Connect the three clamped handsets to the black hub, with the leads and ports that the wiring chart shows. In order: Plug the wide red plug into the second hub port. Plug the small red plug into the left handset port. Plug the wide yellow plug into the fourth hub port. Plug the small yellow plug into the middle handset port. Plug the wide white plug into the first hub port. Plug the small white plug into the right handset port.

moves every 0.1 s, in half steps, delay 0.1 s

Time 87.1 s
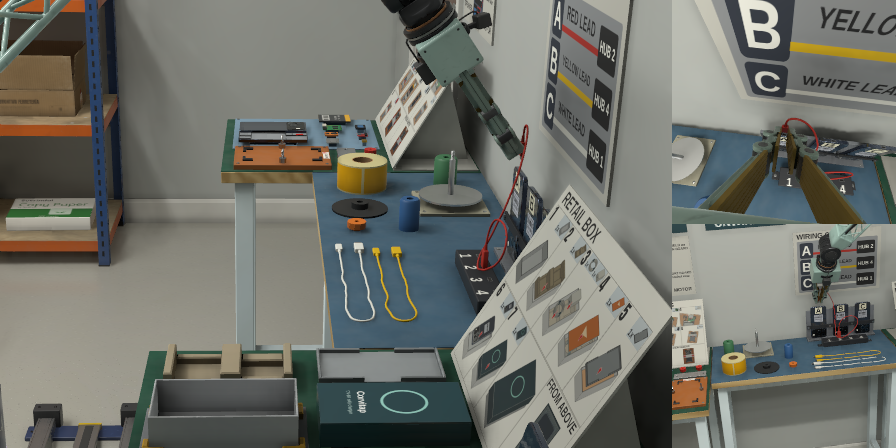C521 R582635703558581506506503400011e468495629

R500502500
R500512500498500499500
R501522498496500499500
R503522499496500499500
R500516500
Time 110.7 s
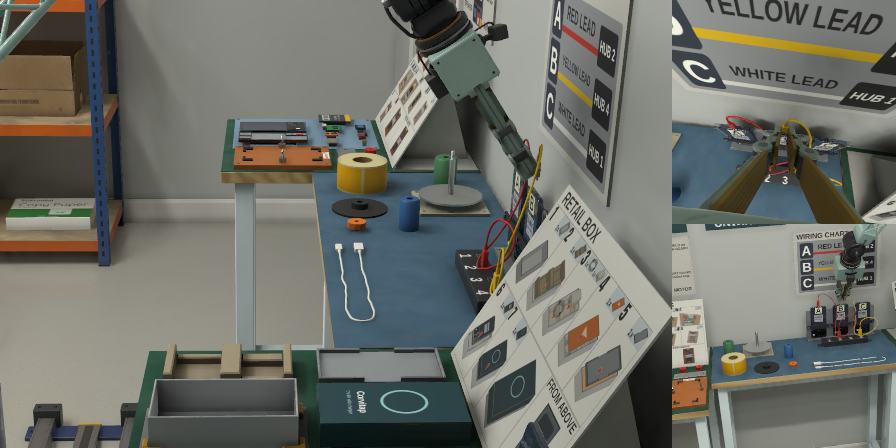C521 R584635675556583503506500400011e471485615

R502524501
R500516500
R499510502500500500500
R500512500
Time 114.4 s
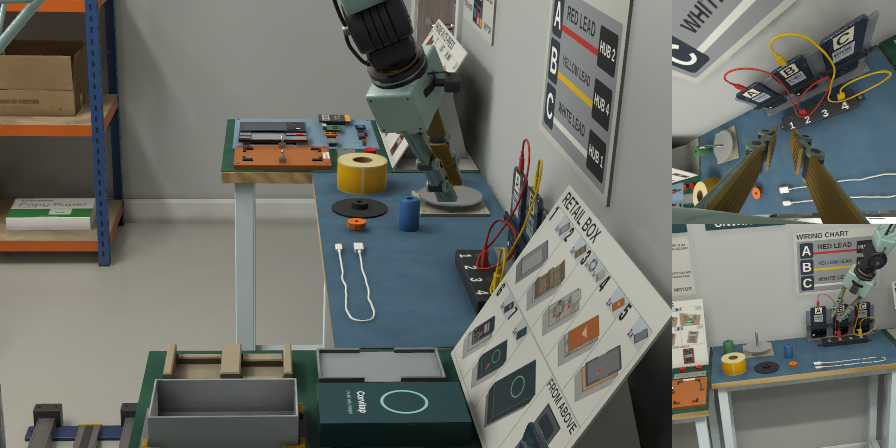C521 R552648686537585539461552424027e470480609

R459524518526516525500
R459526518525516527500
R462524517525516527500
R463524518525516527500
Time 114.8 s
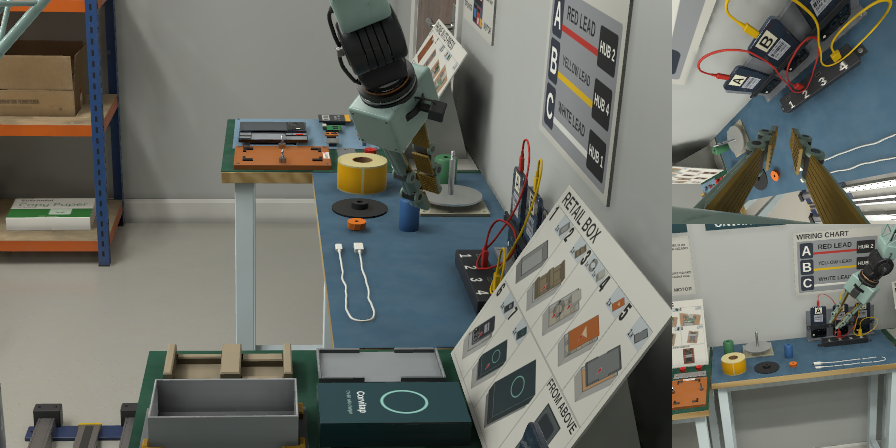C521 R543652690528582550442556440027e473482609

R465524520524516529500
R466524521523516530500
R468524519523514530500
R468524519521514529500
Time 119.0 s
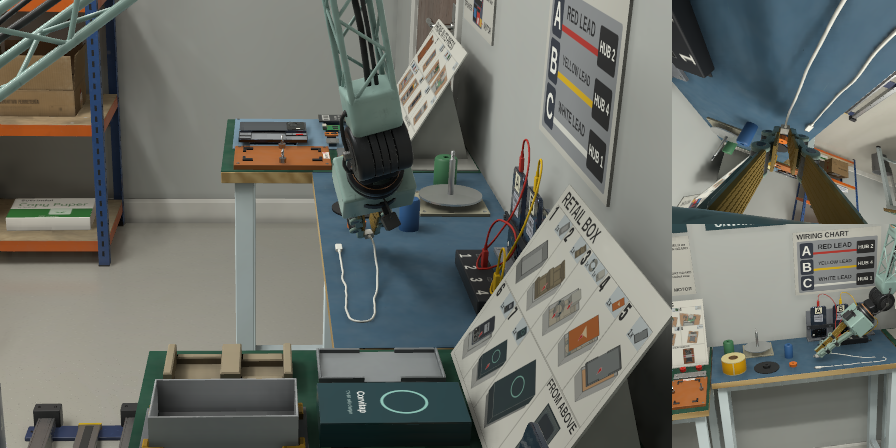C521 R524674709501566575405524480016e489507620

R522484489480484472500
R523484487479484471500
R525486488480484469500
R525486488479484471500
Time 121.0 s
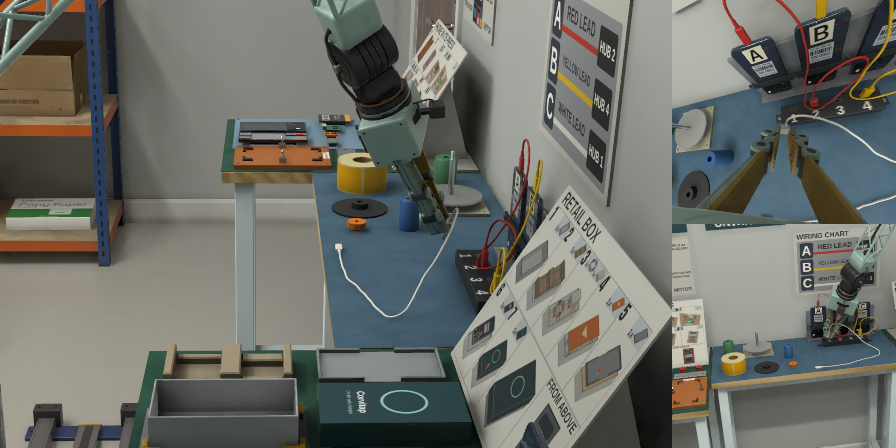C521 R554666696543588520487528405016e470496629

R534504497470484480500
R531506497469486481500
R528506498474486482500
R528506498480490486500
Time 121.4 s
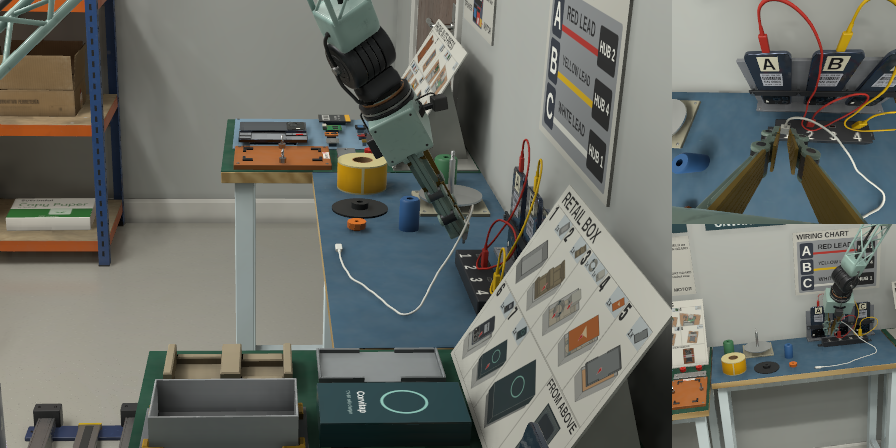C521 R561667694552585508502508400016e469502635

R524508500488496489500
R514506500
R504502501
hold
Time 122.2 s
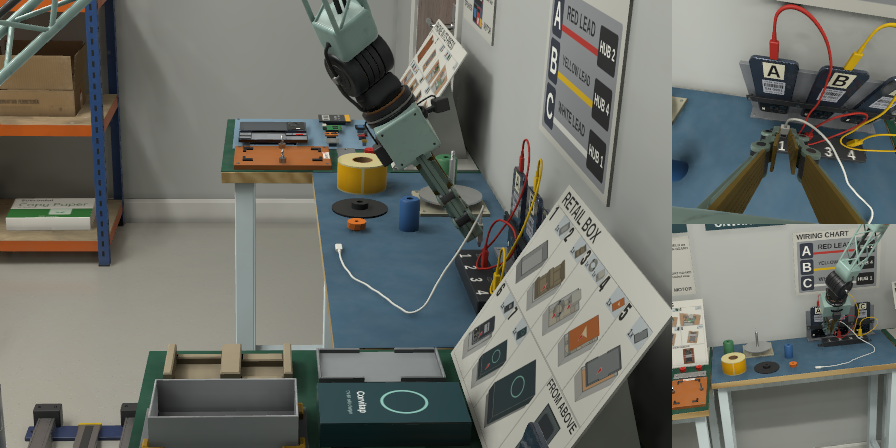C521 R565670694557582503505500400016e471507638

R500514500
R500512500
R500512500
R500514500
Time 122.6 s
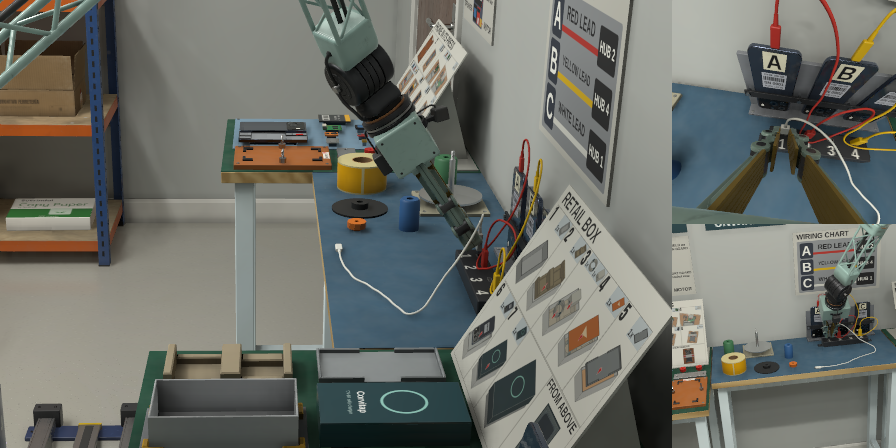C521 R565673694557582502505499400016e471509640

R500518500
R500522500
R500524500
hold
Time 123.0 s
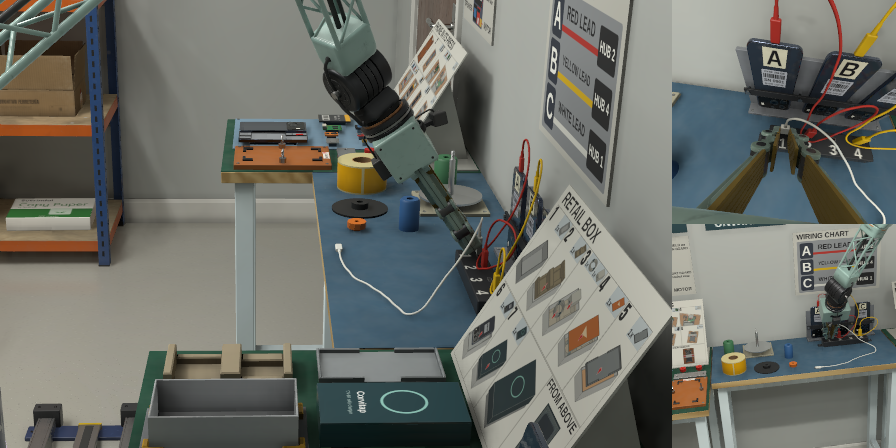C521 R565675694558581502505499400016e472511641

hold
R498506499
R498498499
hold
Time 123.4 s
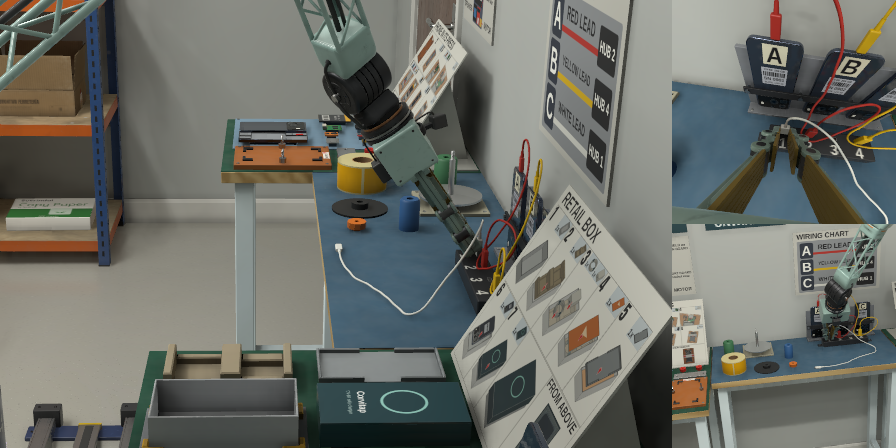C521 R565675694557582502505499400016e472510640

R498498499
hold
R498498499500500500500
hold
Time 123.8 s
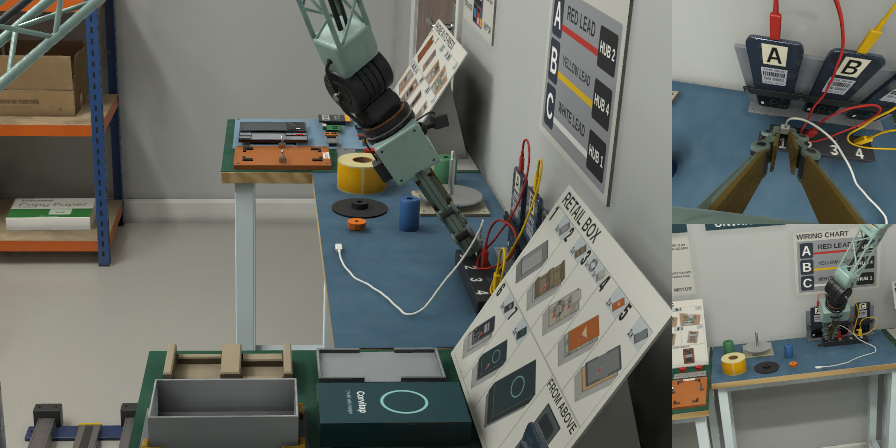C521 R565675694557582502505499400016e472510640

hold
R499498502499500502510
R498500499
hold
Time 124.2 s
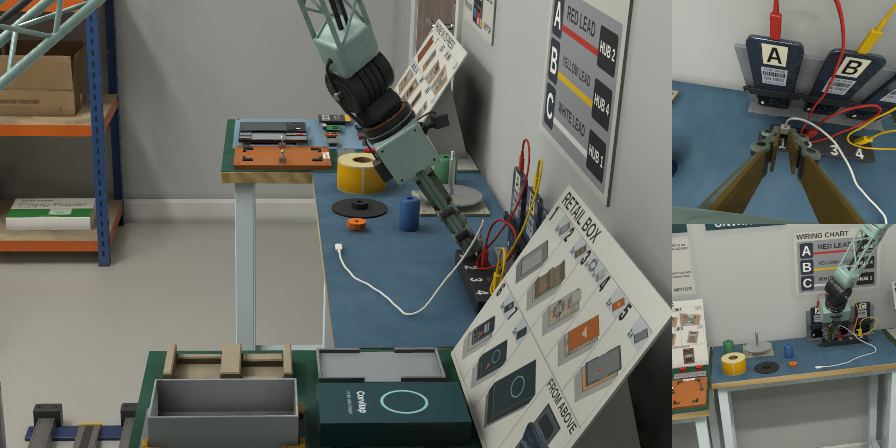C521 R565675694557582502505499400016e472510640

hold
hold
hold
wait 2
R477494501507502505500
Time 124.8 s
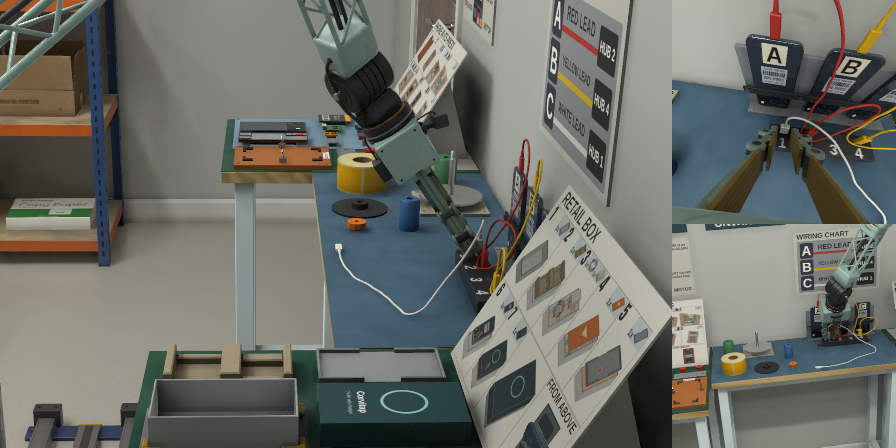C521 R565675694557582502506499400026e472510640

R456490501513506509500
R454486500520512514500
R464492502525516517500
R468494500528516519500
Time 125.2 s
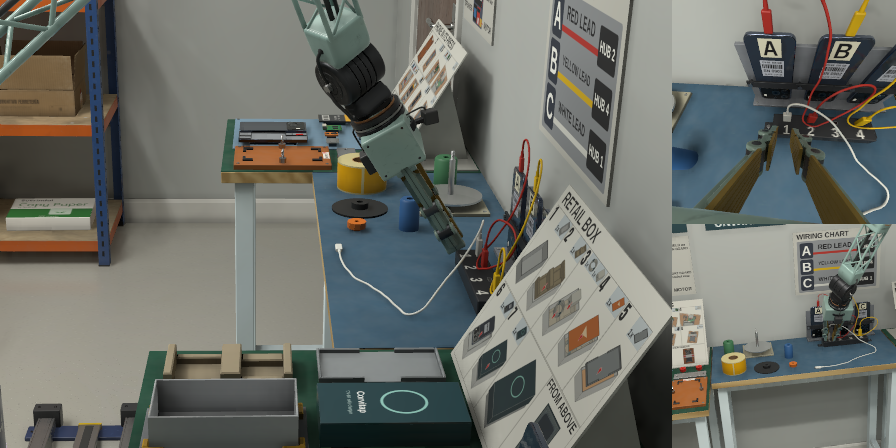C521 R556673694551586509497513401026e470503636

R466492501530516520500
R464494502529518522500
R464496502527518524500
R467496502527518524500
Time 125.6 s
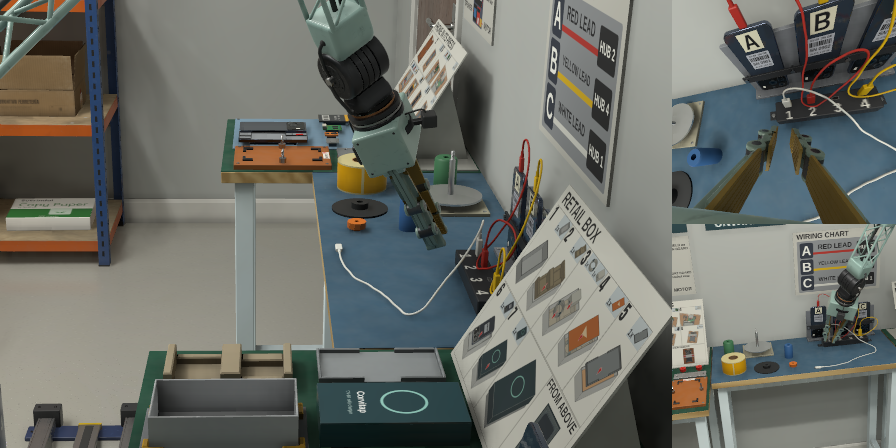C521 R549671695541589521480531407026e470498630

R466496501527518524500
R463498501526518522500
R464498502526518522500
R463500501525518524500
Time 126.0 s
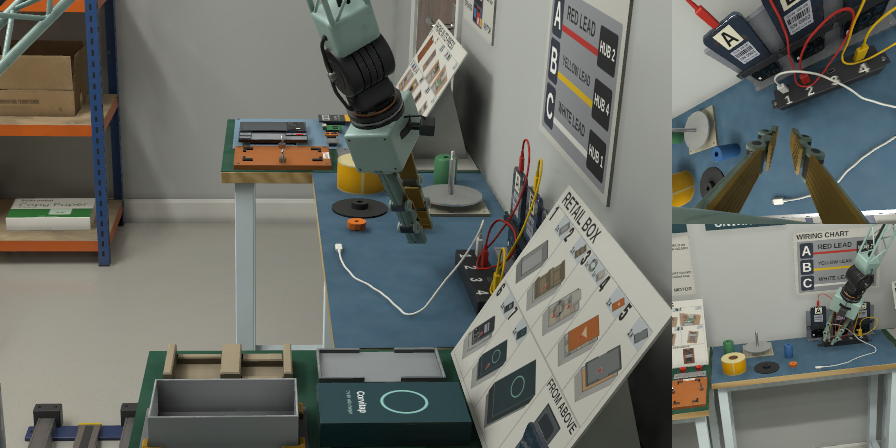C521 R542670697531589533461543419026e472494625

R463500501526518525500
R462500503525518527500
R465500505524518526500
R465500505524516526500
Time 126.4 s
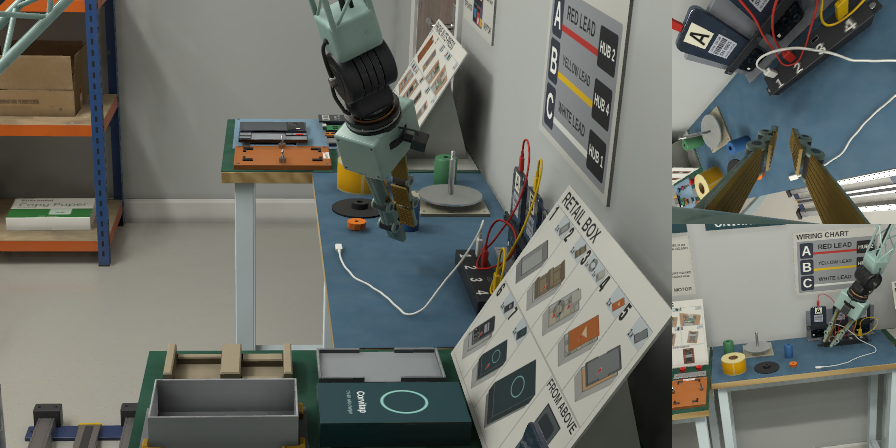C521 R535669698521587544442548434026e474493621

R465498505524518526500
R468498507522518527500
R467500509522516527500
R467500509522516527500
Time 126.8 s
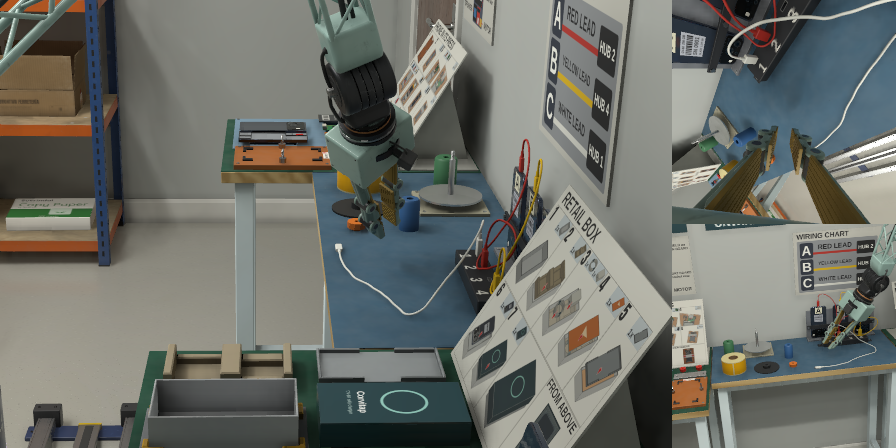C521 R528668699513582556425545451026e477493618

R467500509521518529500
R467500509521518529500
R469502510521516529500
R470502511521516529500
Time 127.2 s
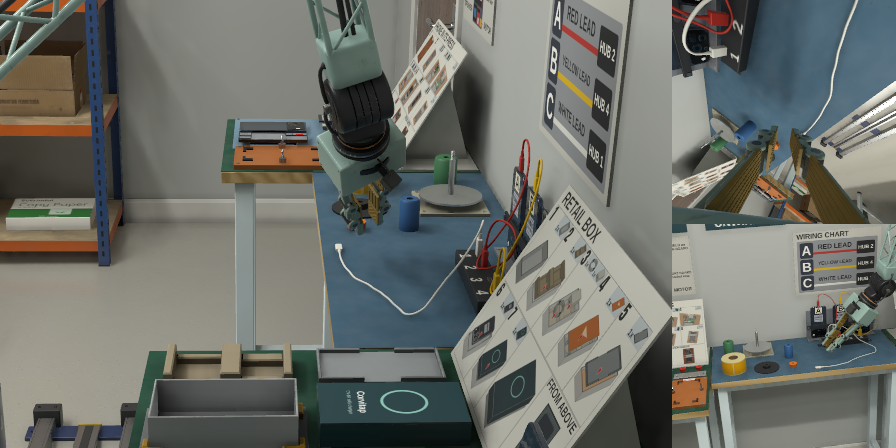C521 R520668701506575566411534469026e481496617

R472504512520516531500
R471508514520514531500
R473512515519514530500
R477514516519514530500
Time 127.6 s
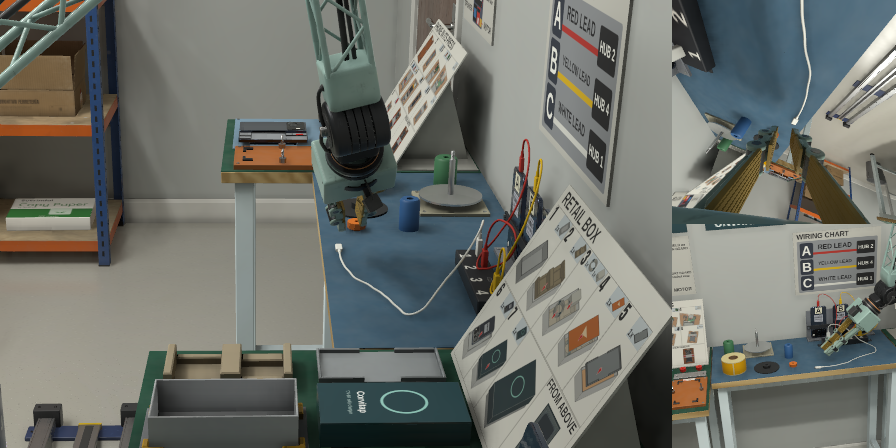C521 R514670704499566575403517484026e485502618

R483516515517514528500
R490516510514512522500
R494514508511506515500
R499508504506502509500
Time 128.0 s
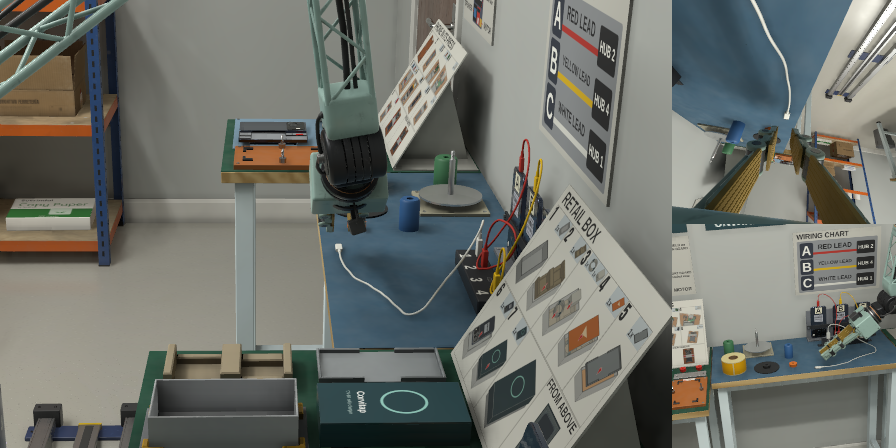C521 R511673707496559581400501494026e490509620

hold
hold
hold
R498512513501500498500
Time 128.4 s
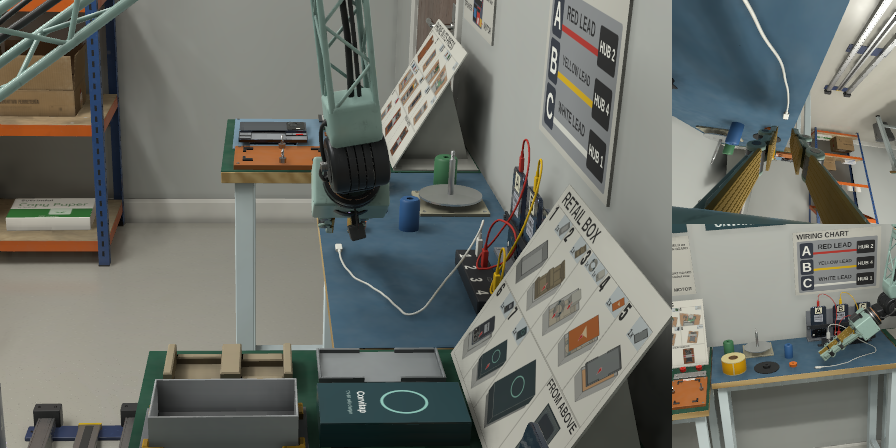C521 R511673707495558581400500494026e491510620

R497526525
R498538528
R501538520
R500532510
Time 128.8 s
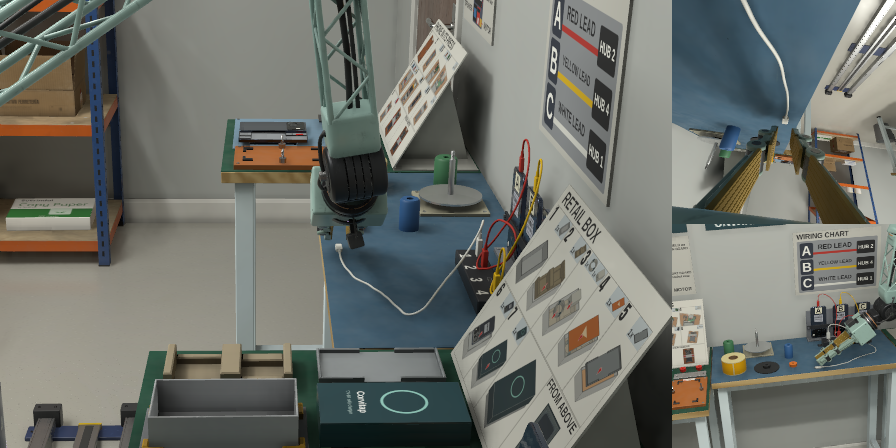C521 R511680712495558582400500494026e492517625

R501522506
R500508500500502500500
hold
R500500500
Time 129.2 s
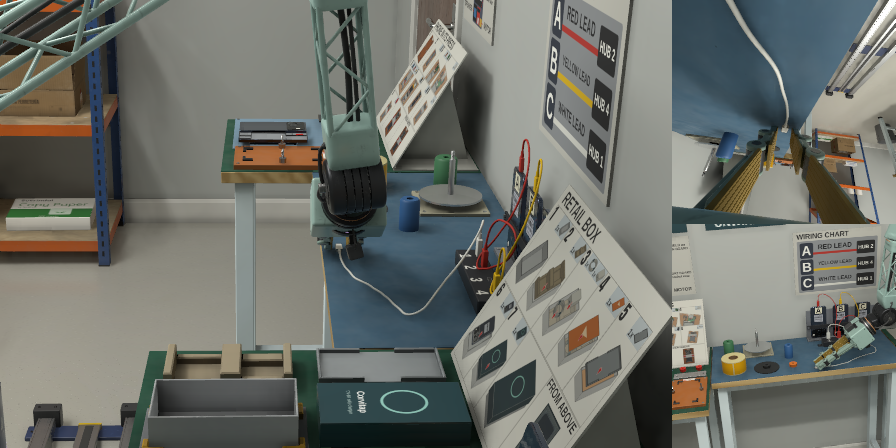C521 R511683713496557582400500495026e493520626

R500500500500500500474
hold
hold
hold
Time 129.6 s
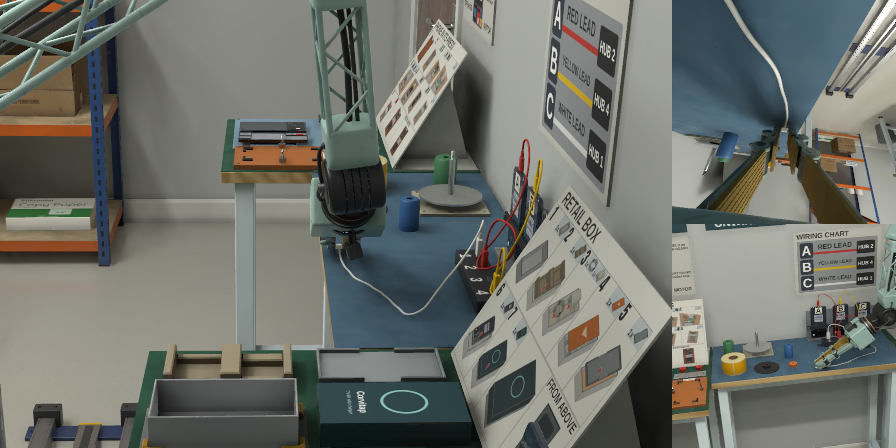C521 R511683713496557582400500495012e493520626

hold
hold
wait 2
R507474493498496492500
R517450482495492482500
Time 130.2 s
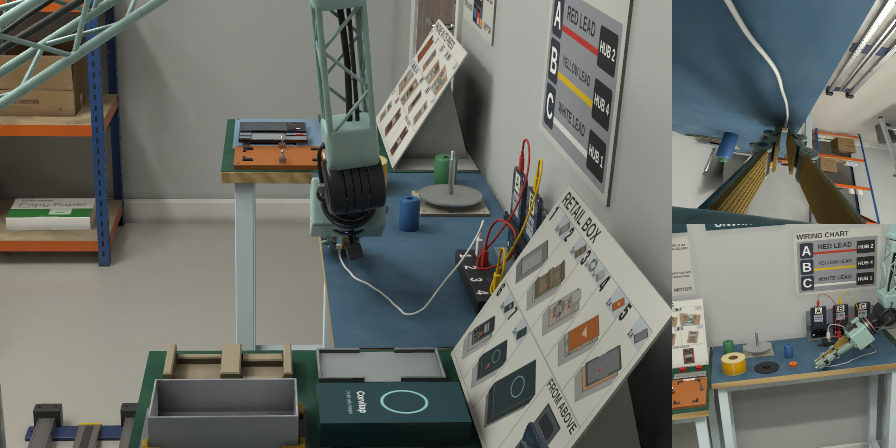C521 R512681712496557582400503494011e493518625

R523442470488488475500
R530452467484486470500
R532458464483486469500
R533458462483486469500
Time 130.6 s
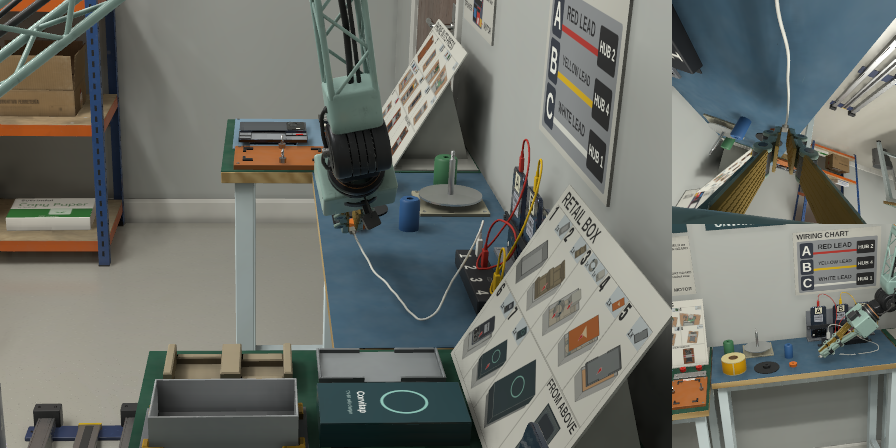C521 R518670705501565576404523483011e487503618

R536460462483484469500
R536462462481484468500
R537466460480486469500
R538466458480486469500
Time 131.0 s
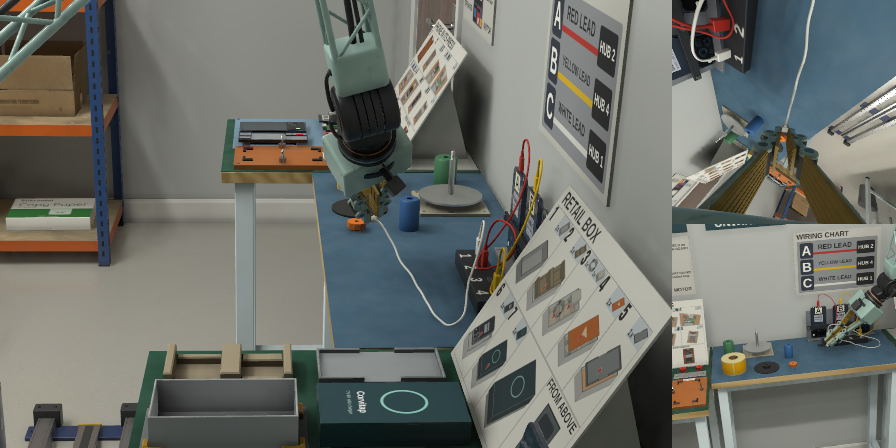C521 R526662697509572569415541468011e482492611

R539466457479484471500
R539466457479484471500
R541468458477486470500
R542470456477484470500
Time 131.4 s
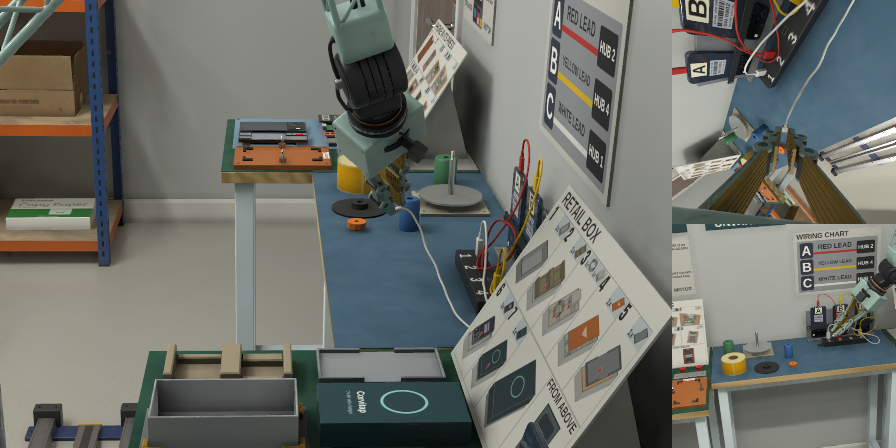C521 R534654687517578560430553451011e477483605

R542470456476484471500
R542470456475484473500
R544470457475484473500
R547470457475484473500
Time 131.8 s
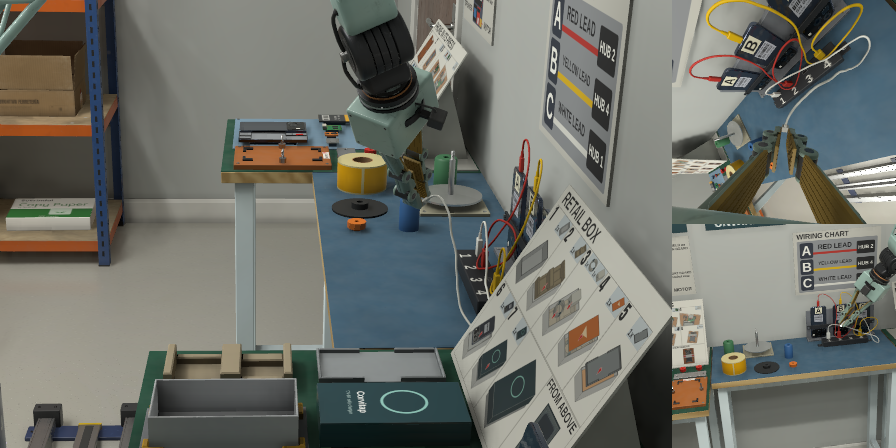C521 R543648678526583550449555434011e472477600

R545472458474486475500
R545472458472486474500
R548472458471484475500
R551472457470484477500
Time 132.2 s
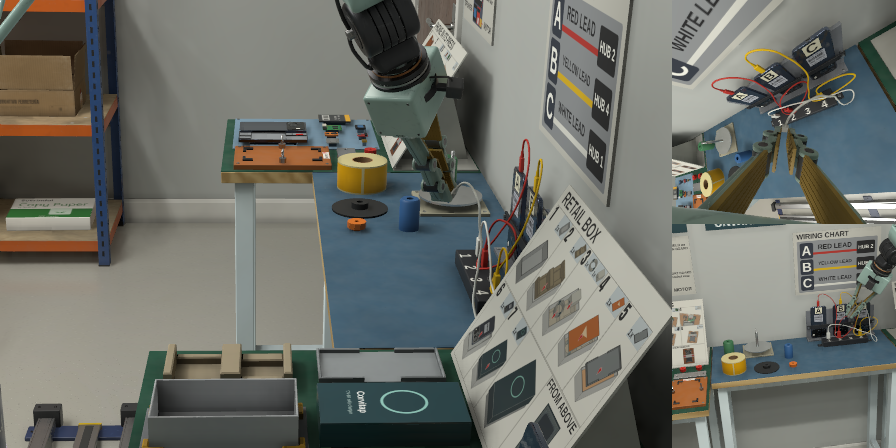C521 R553642668536585538469549419011e469472598

R552474456470486477500
R557470459470486477500
R551478457468486480500
R561470464468486480500
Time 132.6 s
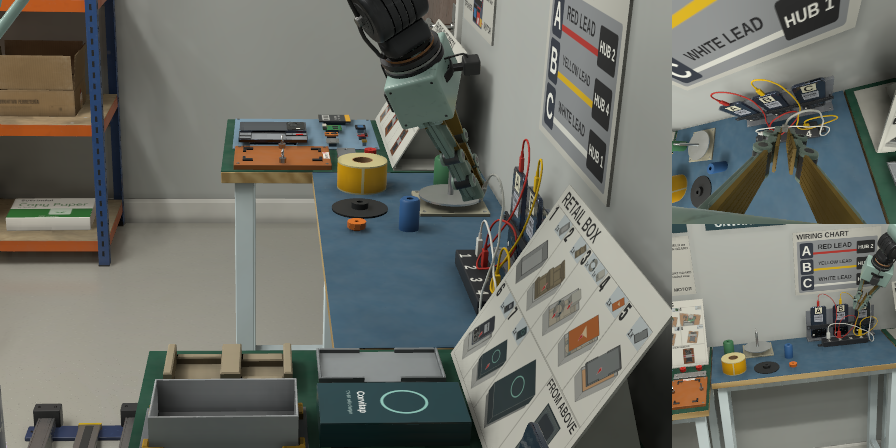C521 R563637658545586525486534407011e467471596

R564478466468486480500
R548496451461484486500
R568480471468484480500
R559494470469490486500
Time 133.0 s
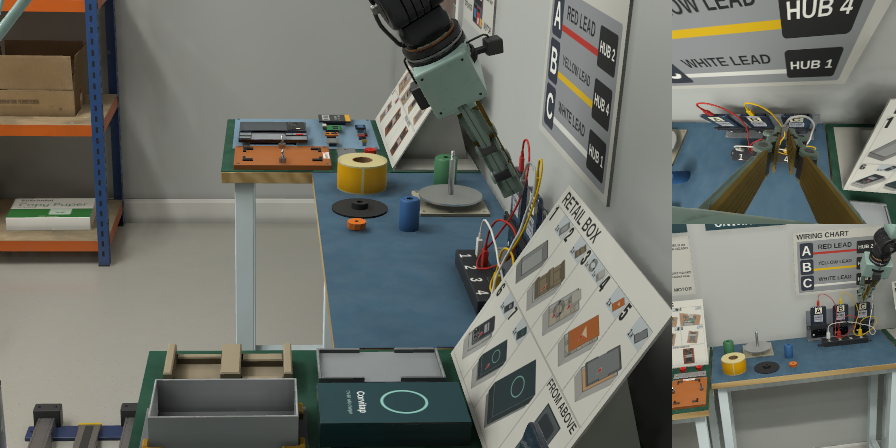C521 R576634650552584511501512401011e469473597

R553500483477494487500
R537506492486498493500
R521504497493498493500
hold
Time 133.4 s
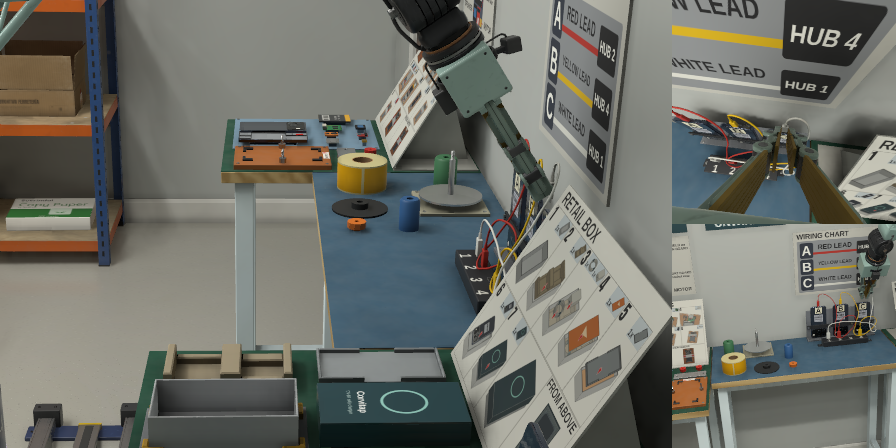C521 R585635648557582503505500400011e473477600

R502498501
hold
hold
R500514500499500502500
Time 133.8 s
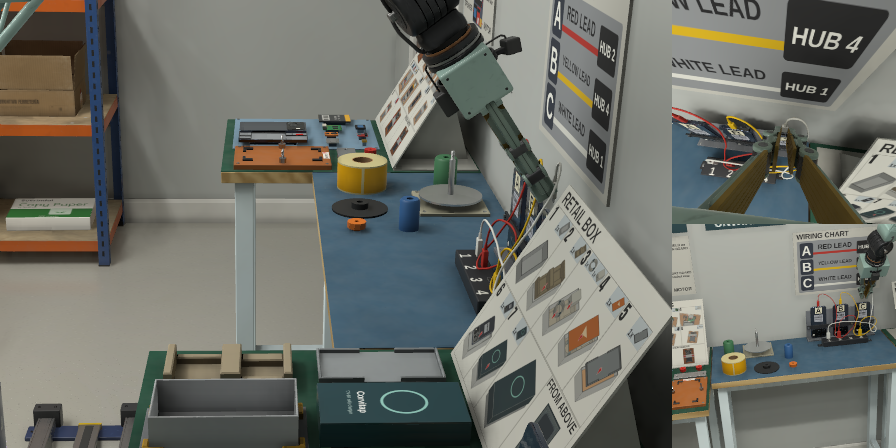C521 R585634648558582503506500400011e473477600

R502524501
R502526501498500499500
R500516500
R500512500
